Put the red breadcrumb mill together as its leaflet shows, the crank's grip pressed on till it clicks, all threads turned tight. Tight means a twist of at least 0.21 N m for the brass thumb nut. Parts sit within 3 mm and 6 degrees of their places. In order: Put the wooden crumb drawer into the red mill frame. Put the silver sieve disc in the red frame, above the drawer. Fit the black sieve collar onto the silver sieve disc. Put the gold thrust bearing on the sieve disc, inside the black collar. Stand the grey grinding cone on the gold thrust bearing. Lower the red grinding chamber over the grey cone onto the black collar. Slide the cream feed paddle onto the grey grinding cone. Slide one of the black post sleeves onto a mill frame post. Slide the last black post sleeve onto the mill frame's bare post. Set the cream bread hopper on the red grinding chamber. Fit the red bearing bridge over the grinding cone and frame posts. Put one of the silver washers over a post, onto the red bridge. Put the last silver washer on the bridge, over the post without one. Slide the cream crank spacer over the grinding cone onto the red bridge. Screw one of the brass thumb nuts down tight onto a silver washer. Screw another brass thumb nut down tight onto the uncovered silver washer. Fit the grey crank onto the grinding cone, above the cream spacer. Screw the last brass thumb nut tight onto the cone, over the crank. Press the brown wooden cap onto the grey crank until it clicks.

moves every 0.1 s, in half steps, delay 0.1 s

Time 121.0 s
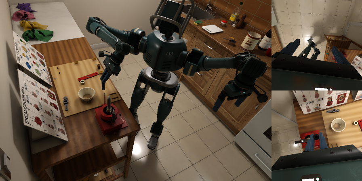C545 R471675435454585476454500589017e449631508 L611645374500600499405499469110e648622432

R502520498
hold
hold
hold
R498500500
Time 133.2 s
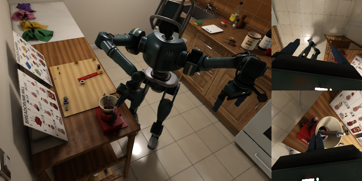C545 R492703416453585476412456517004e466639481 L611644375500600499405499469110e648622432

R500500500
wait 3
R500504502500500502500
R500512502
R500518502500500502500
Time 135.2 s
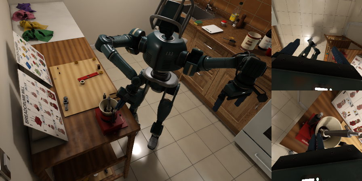C545 R492710416452584476412455518004e466643479 L611644375500600499405499469110e648622432

hold
hold
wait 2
R504488502
R512470506
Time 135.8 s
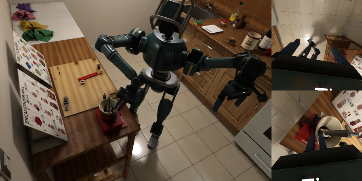C545 R492710416452584476412455518014e466643479 L611644375500600499405499469110e648622432

R524442512
R526426520500502500500
R494444542502508494500
R454476564506514490500
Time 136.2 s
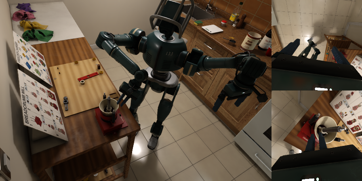C545 R496699419452584476412455518014e467637481 L611644375500600499405499469110e648622432

R428510582506520486500
R420534592506522484500e424514580
R420544598508524484500
R422544598506524484508
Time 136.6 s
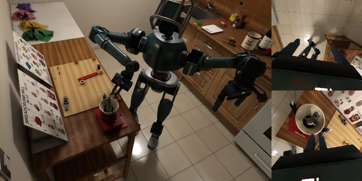C545 R483700435458589485412463528014e453637495 L611644375500600499405499469110e648622432

R424544600506524484500
R426544602504524484500
R428542602504524484500
R432542602504524484508
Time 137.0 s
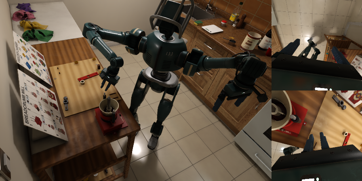C545 R466709456467594495414472542022e439645518 L611644375500600499405499469110e648622432

R434540604502524484500e481548638
R434540606500524484500e497552642
R436540606500524484500
R438540606500524484508
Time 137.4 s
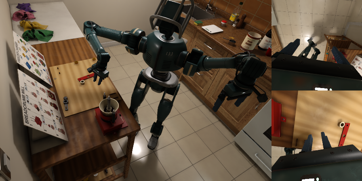C545 R452718478479598500420482557030e434656547 L611644375500600499405499469110e648622432

R440538608498522484500
R443538610498522486500
R445538610498524486500
R446538606498524486514e568554590
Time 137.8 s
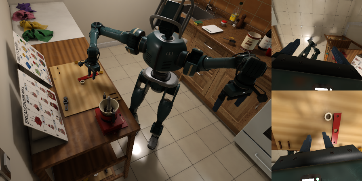C545 R439726501491600501429493570038e443671576 L611644375500600499405499469110e648622432

R454546590498520488500
R466554566498514492500
R482550536
R494538512500502500500
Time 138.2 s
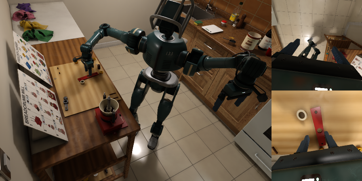C545 R429736520500600499439501579052e455679591 L611644375500600499405499469110e648622432

R500520500
hold
hold
hold
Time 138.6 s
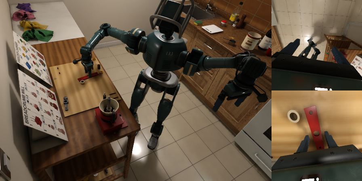C545 R428741522500600499440501580052e456679592 L611644375500600499405499469110e648622432

hold
R498510498
R498520498e498504498
R498524500
R500522500
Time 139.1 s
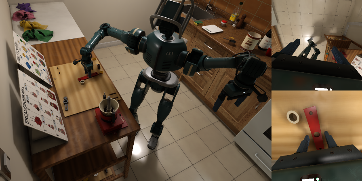C545 R428743521500600499440501580052e455679591 L611644375500600499405499469110e648622432

hold
R500504500
hold
R500500500500500500460
R500500500500500500460
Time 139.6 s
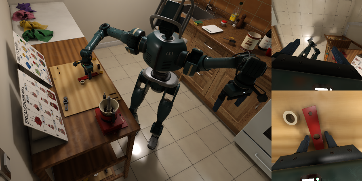C545 R428746521500600499440501580052e455679591 L611644375500600499405499469110e648622432

R500500500500500500460
R500500500500500500460
R500500500500500500466
hold
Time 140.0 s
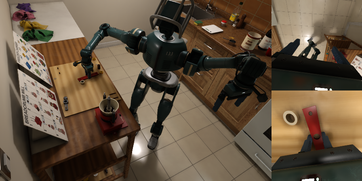C545 R428746521500600499440501580034e455679591 L611644375500600499405499469110e648622432

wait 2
R500484500
R502466496
R510444478500492500500
R522430454500482500500e476492476
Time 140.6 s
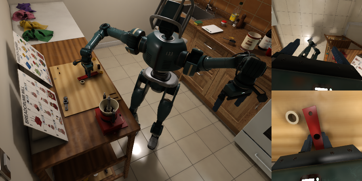C545 R428743521500600499440501580033e455679591 L611644375500600499405499469110e648622432

R534424428500472500500e458482454
R544428408500466500500e444468434
R550430400500462500500
R550432398500460500500
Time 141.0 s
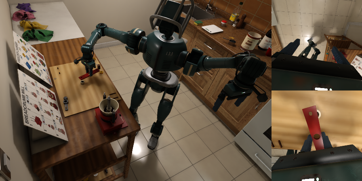C545 R435728507500600499426500567033e447674582 L611644375500600499405499469110e648622432

R550430398500460500500
R550432400500460498500
R550430398498460498500
R550430398498462500500e486432392
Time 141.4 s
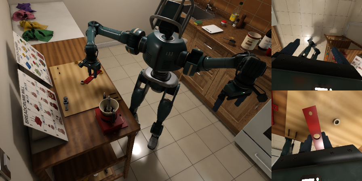C545 R446713486500600500409500542033e437661560 L611644375500600499405499469110e648622432

R550432400498462500500e498432392
R550432400500460500500e508438392
R550432398500460500500e517444390
R550432400498460500500e528450394
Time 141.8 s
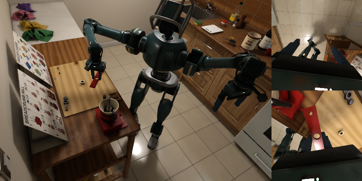C545 R457698464500600500401500514033e436647536 L611644375500600499405499469110e648622432

R550432400498462500500e536456398
R550430400498462500500e546460398
R550432400500460500500e554464400
R550440402500460502500
